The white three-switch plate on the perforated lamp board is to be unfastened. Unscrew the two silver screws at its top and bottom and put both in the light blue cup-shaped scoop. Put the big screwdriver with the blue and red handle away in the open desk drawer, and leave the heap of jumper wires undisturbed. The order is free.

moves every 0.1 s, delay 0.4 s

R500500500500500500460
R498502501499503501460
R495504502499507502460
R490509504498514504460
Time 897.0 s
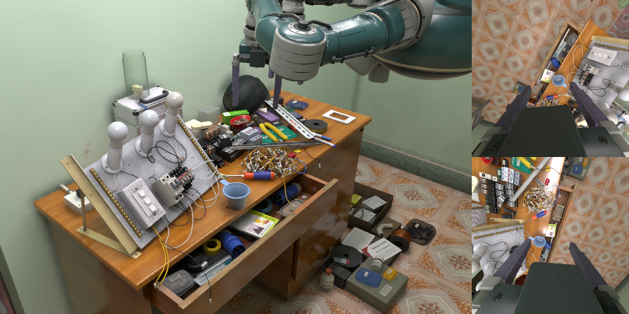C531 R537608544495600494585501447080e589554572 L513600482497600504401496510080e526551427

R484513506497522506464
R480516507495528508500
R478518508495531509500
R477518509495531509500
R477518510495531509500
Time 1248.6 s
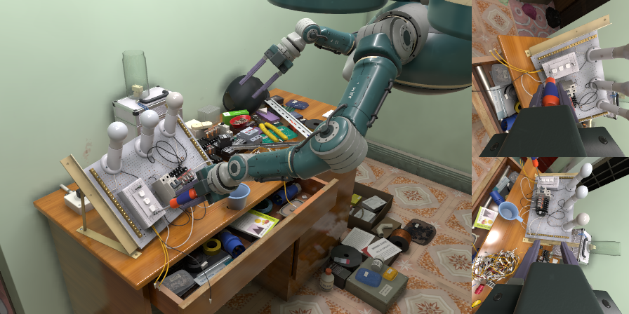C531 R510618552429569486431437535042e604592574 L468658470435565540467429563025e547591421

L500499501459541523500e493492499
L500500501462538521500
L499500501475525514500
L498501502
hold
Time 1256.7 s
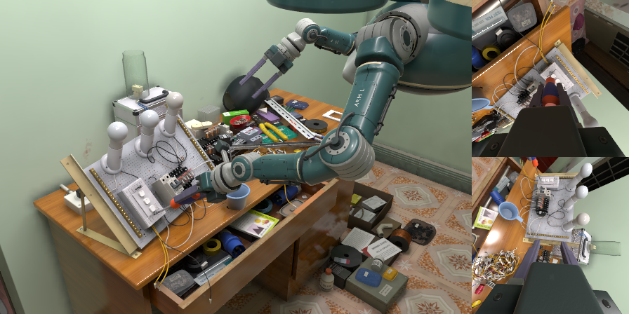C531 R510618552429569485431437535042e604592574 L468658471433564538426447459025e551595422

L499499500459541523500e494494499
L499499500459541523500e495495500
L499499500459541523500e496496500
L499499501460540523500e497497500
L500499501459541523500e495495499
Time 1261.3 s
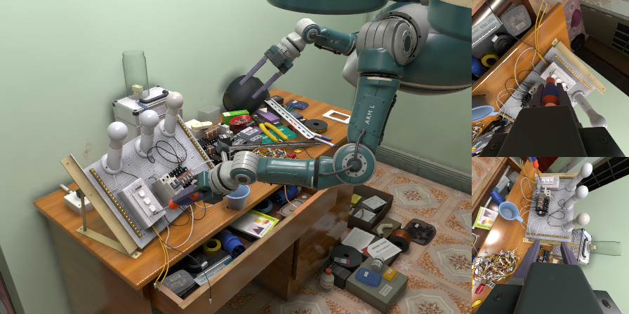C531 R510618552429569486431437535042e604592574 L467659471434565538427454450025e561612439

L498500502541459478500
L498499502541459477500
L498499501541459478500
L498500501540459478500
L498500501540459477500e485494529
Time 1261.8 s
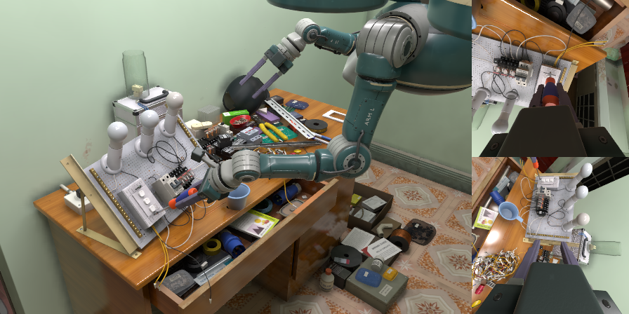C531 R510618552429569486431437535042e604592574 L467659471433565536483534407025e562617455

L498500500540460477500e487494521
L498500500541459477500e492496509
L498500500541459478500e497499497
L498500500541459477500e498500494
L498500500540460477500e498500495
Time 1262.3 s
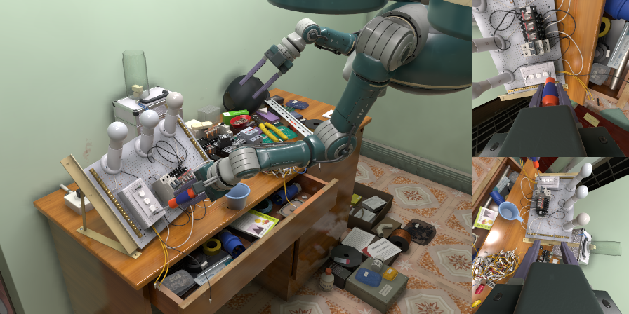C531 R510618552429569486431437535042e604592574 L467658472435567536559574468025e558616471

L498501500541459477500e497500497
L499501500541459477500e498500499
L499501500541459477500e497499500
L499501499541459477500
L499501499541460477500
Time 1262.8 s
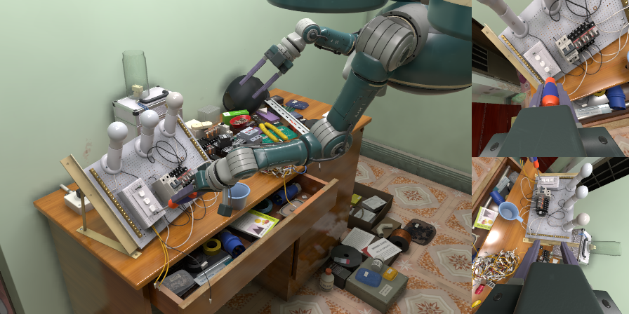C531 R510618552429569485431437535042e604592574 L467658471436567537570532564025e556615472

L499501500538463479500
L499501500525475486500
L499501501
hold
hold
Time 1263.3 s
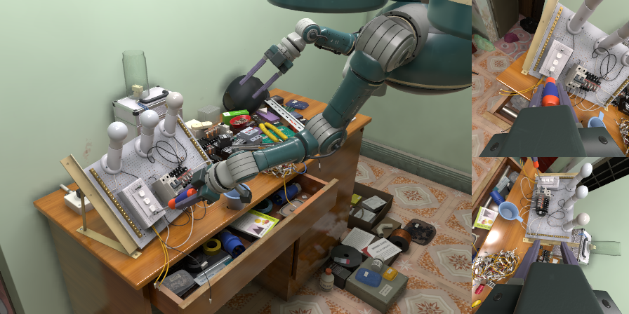C531 R510618552429569486431437535042e604592574 L467659471436566539506453588025e553614475

L501498499
L503496498497503501500
L503496498483516509500
L501497498469531518500
L500498499461540522500
L500499500459541523500
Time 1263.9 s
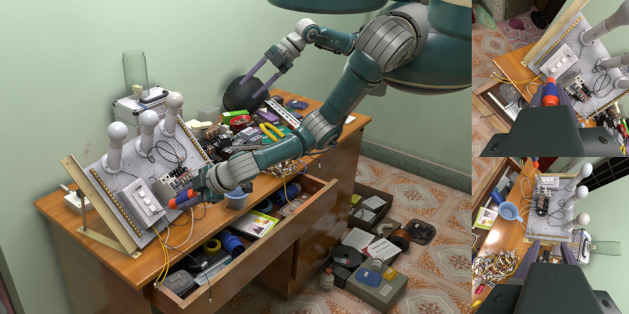C531 R510618552429569486431437535042e604592574 L467659471435565539488440579025e551612478

L500499501459541524500
L500500501460541523500
L500499501460541523500
L501500501459541523500
L501500501460540523500
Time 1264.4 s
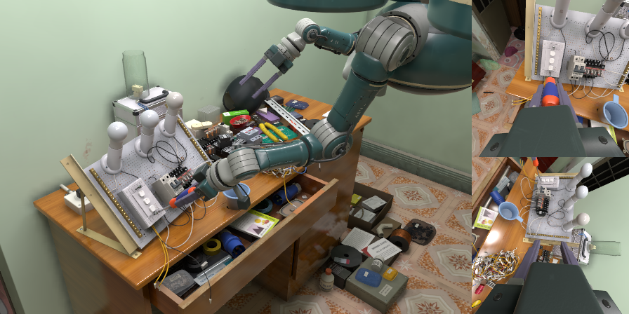C531 R510618552429569485431437535042e604592574 L468657470436567538544491589025e556615470

L500500500460541523500
L500500500460541523500
L501500500460541523500
L501500500460540523500
L501500500460540523500
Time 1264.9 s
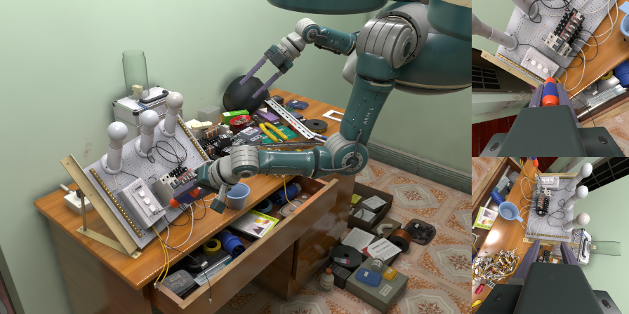C531 R510618552429569485431437535042e604592574 L468657471436567536576563518025e562617456

L501500499459541523500
L501501499459541523500
L500501499460541523500
L500501499460541522500
L500500499460541522500
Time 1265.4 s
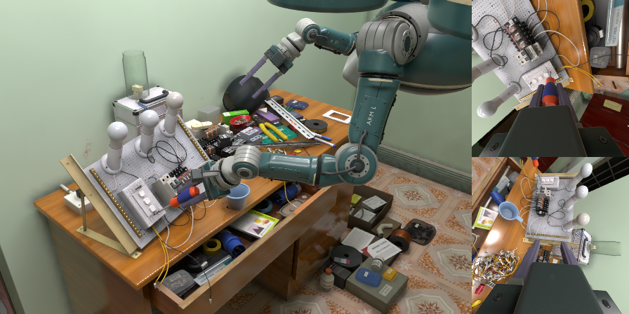C531 R510618552429569485431437535042e604592574 L468657471434566535524564427025e562612440

L500499499459541523500
L500500499460540523500
L499500499460540523500
L499500499460541522500e486484493
L499499499460540522500e491490496
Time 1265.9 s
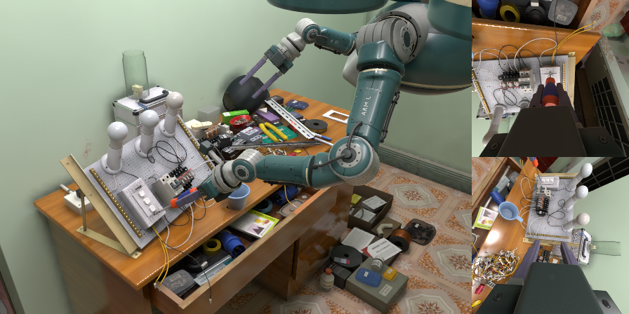C531 R510618552429569485431437535042e604592574 L468658471433565537446493416025e556602426

L499499500459541523500e494493498
L499499500459541523500e494493498
L499499500459541522500e494493499
L499499500459541523500e495495499
L499498500460541523500e496495499
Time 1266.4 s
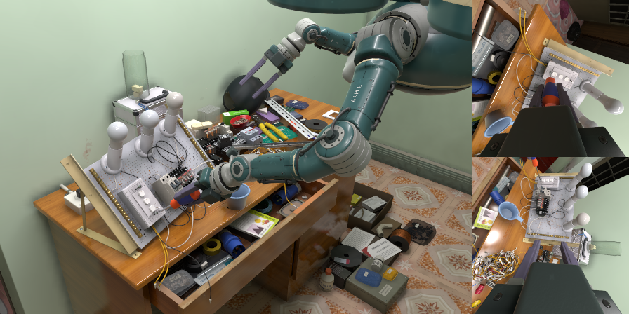C531 R510618552429569486431437535042e604592574 L468658470434564539429429497025e549593421

L499499500459541523500e497496499
L500499501459541523500e497497500
L500499501459541523500
L500499501459541523500
L499499501462538522500
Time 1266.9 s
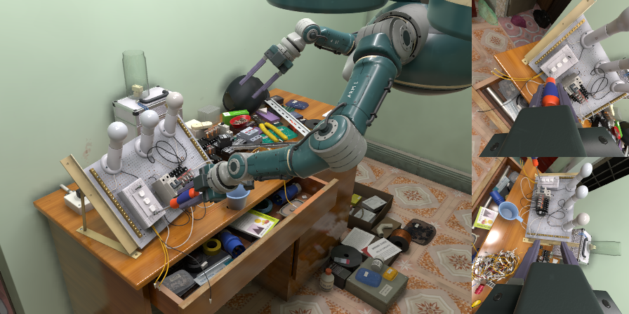C531 R510618552429569486431437535042e604592574 L468658470436566540491442581025e546590420

L499501501476525514500
L498502501491510505500
hold
L500500500500499500500
L500500500
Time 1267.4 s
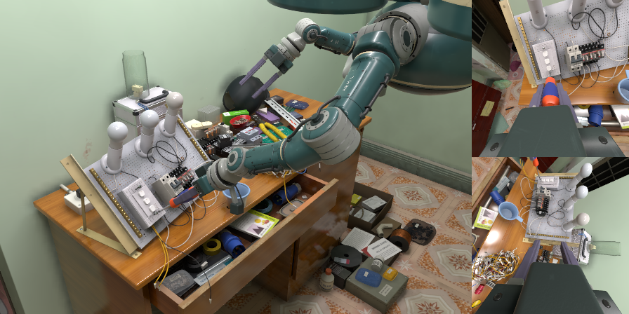C531 R510618552429569486431437535042e604592574 L468657471436567538563518575025e542585420

hold
hold
L499501500
L498501501
L498502502
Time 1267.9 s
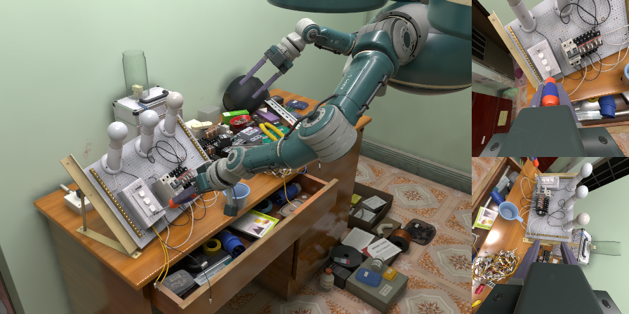C531 R510618552429569486431437535042e604592574 L467658471436567537568527568025e541585421

hold
hold
hold
hold
L499501500516484491500
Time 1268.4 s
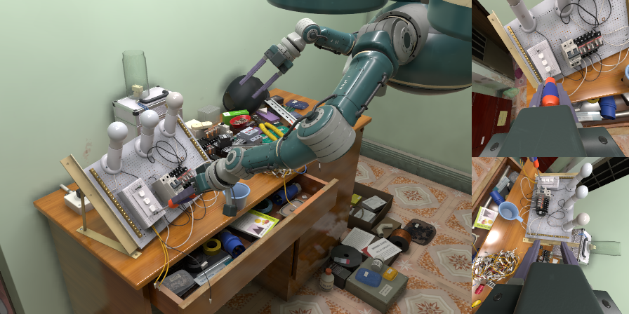C531 R510618552429569486431437535042e604592574 L467658471436567537568527568025e541586421

L499501500532468482500
L499501500540460477500
L499501500541459477500
L499502500541459477500
L500502500542458477500e519524508
L500502501542458477500
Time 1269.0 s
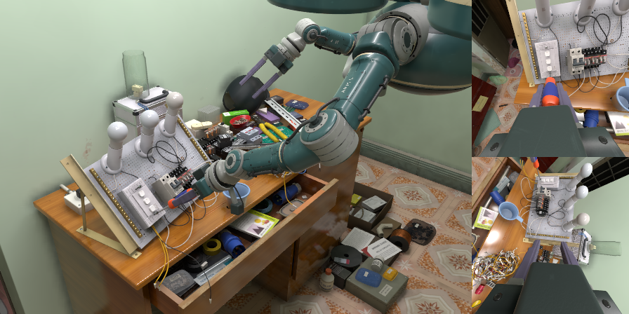C531 R510618552429569485431437535042e604592574 L467658471436567538547495588025e542587421

L500502501541458477500
L500501501542459477500
L500501501542459477500
L500501502542459477500
L500501502541459477500
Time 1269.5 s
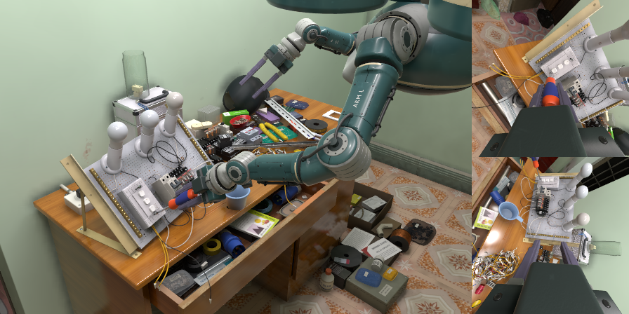C531 R510618552429569486431437535042e604592574 L467659471435565539468430564025e551597424

L499501502541459477500
L499501502541459477500e509518535
L499500502541459478500
L499500503541458478500
L499500502541459478500
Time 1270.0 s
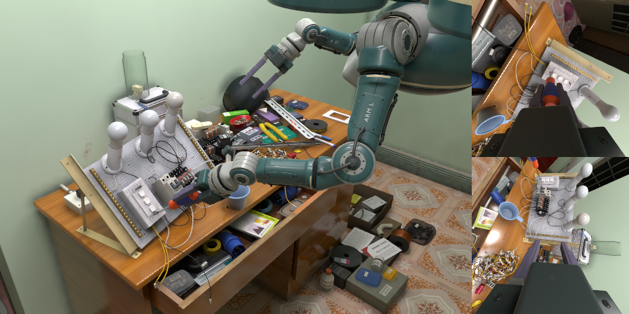C531 R510618552429569486431437535042e604592574 L467659471434565538425442468025e560609435

L499500502541459477500
L498500502541459477500
L498500502541459477500
L498500501541459478500e490499533
L498500501541459478500
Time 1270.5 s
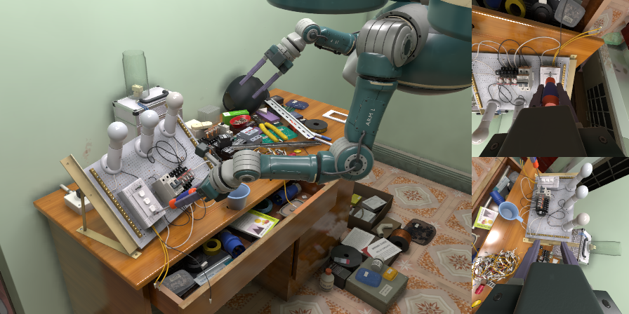C531 R510618552429569486431437535042e604592574 L467659471433565536467518407025e563616452

L498500501541459477500
L498500501541459477500e488494520
L498500501541459477500e492496509
L498500500540459477500e496498500
L498500500541460477500e497500497
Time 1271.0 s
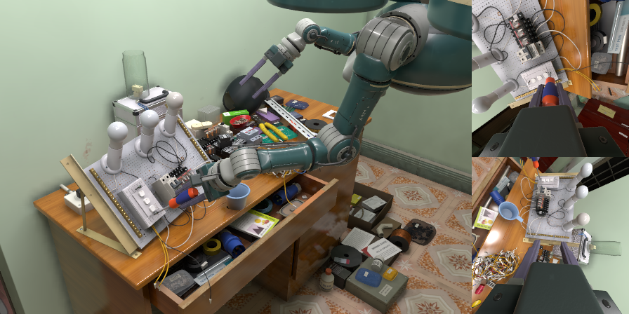C531 R510618552429569486431437535042e604592574 L467658472434566536546573449025e559617468

L498501500541459477500e497500496
L499501500541459477500e498500497
L499501500541459477500e498499497
L499501500541459477500e497499499
L499501500540460477500
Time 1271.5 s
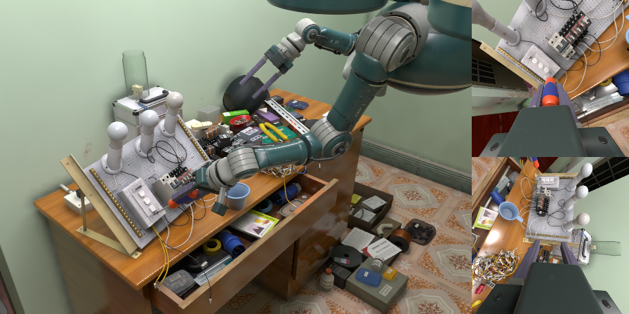C531 R510619552429569485431437535042e604592574 L467658471436567537575546547025e556615473

L499501500541460477500
L499501500539462478500
L499501500525475486500
L499501501
L499501501502499499500
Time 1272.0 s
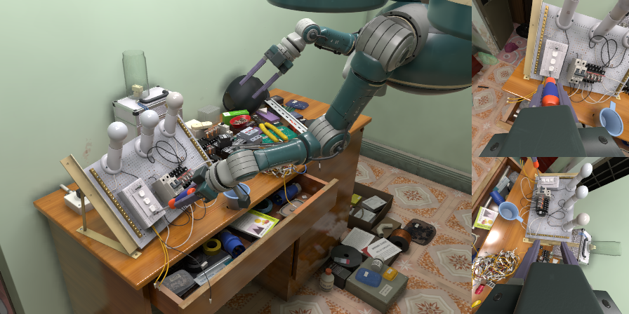C531 R510618552429569485431437535042e604592574 L467658471436566539522468592025e555614473

hold
hold
L502498500
L504496498497503502500
L503496498483517509500
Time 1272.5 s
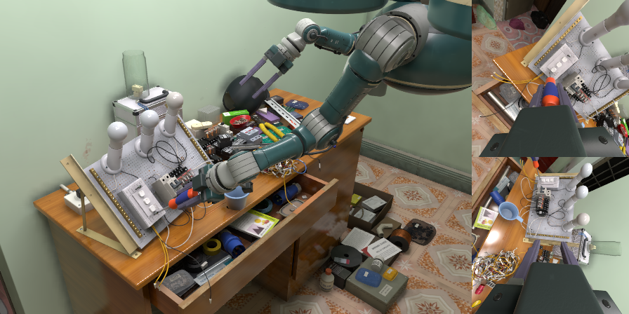C531 R510618552429569485431437535042e604592574 L467659471436566539488440579025e551612478

L501497498468531518500
L499498499461539523500
L500499500460541523500
L500500501460541523500
L500499501459541523500
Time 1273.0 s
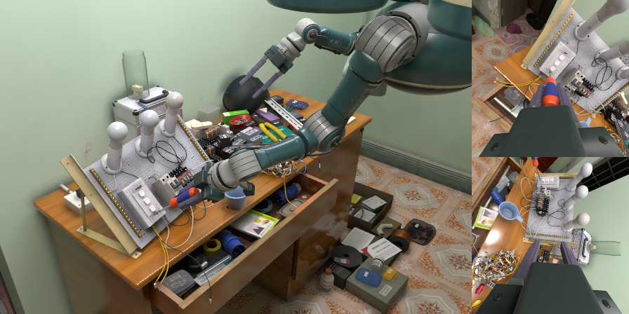C531 R510618552429569486431437535042e604592574 L468657470436566539505453588025e553613477

L500499501459541523500
L500500501460540523500
L501500501460541523500
L501500500460541523500
L501500500459541523500
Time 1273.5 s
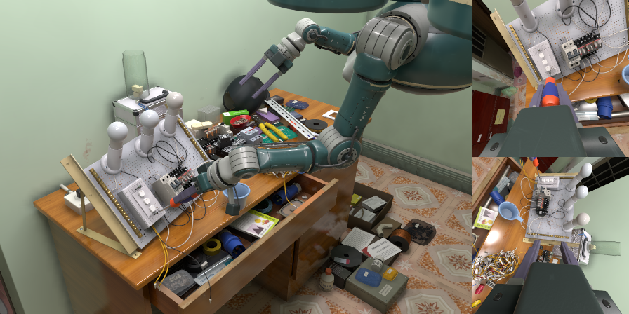C531 R510618552429569485431437535042e604592574 L468657471436568537571532563025e559616465

L501500500460540523500
L501500500460541523500
L501501500460541523500
L500501499459541523500
L500501499459541523500
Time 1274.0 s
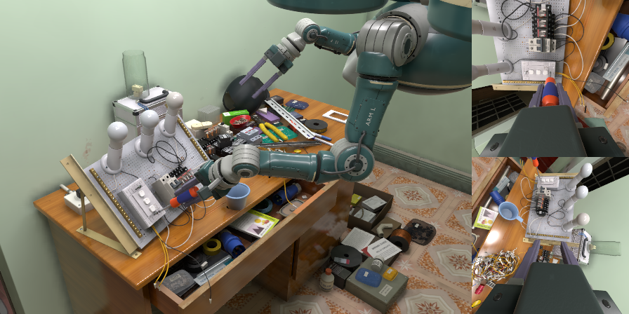C531 R510618552429569485431437535042e604592574 L468657471435567535559574468025e563616450

L500500499460541523500
L501500499460541522500
L500500499459541522500
L499500499459541523500
L499500499460541523500
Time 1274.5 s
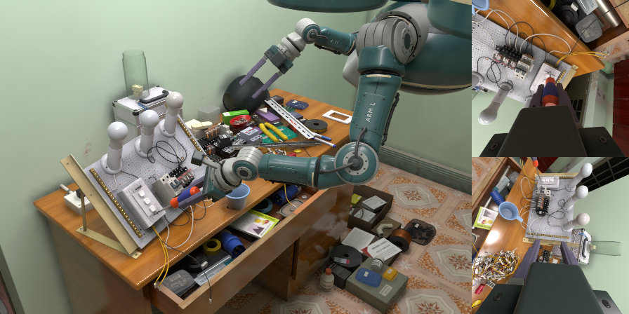C531 R510618552429569485431437535042e604592574 L468658471433565536483533407025e561609434

L500500499460541522500
L500499499460540522500e488485493
L499499499460540523500e494492497
L500499500460541523500e494494498
L499499500459541523500e493493498
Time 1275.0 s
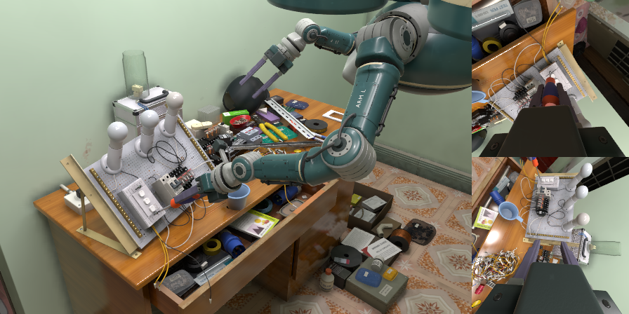C531 R510618552429569485431437535042e604592574 L468658470433564538427454450025e553597423

L499499500459541523500e494494499
L499499500459541523500e495495499
L499499500459541523500e495495499
L499499500459541523500e496496500
L499499501460540523500e497497500
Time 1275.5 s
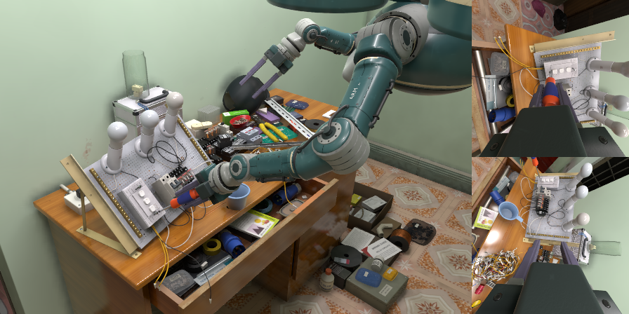C531 R510618552429569486431437535042e604592574 L468658470435565539453425547025e548591420

L500499501459540523500
L500499501459541523500
L500499501462538521500
L498500501475525513500
L498502501
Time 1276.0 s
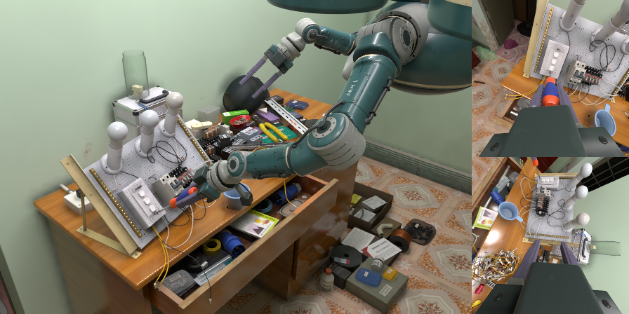C531 R510618552429569486431437535042e604592574 L468657470436566539533478592025e546589420

L498501501499501501500
hold
hold
hold
L499501500
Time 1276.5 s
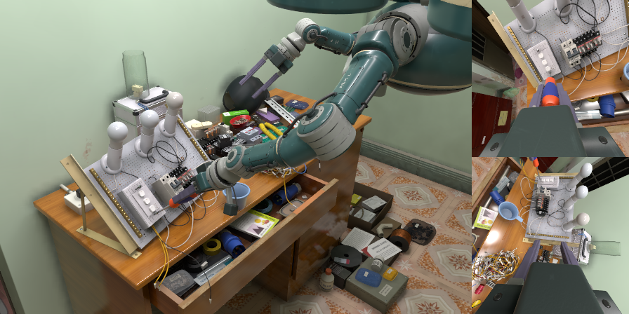C531 R510618552429569486431437535042e604592574 L467657471437568537569527568025e541584421

L498502501
L498502501
L498502501
hold
hold
hold
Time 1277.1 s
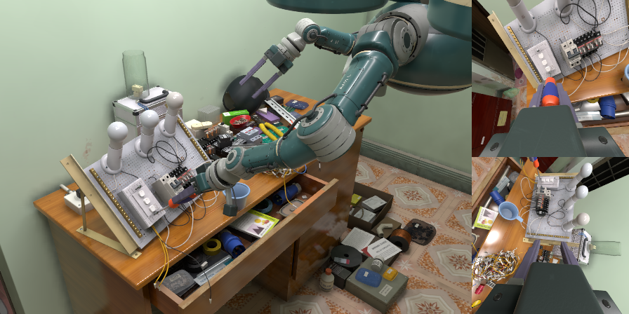C531 R510618552429569486431437535042e604592574 L467658471436567537568527568025e541585421

L499501500516484491500
L499501500532468482500
L499501500540459478500
L499502500541458477500e515519504
L499502500542458477500
L499502500541459477500
